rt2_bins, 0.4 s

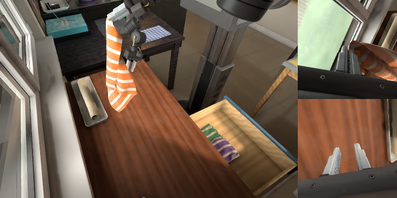R 466 -203 911, 47 16 -87, 88 -3 47, 31. L 599 35 1359, 80 -38 -46, -55 -17 -82, 2. Camera 783 602 1606, -32 -57 -76, -86 51 -1

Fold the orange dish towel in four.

0 128 128 128 128 128 128 183 114 105 118 99 139 137 255
